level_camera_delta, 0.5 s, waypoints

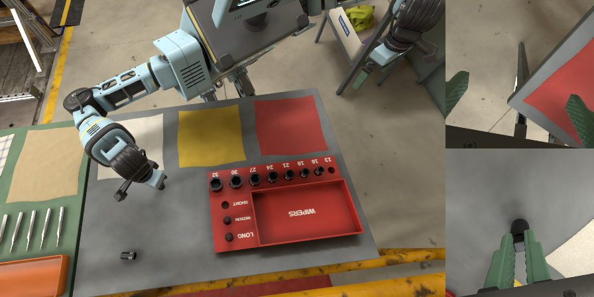R -264 725 204, 2 100 0, -93 1 37, 12. L 437 573 498, 0 100 0, -84 0 -55, 110. Base. Camera 775, -5 91 41, 100 6 0

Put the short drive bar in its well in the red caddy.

R501453499500500500497 B500500500
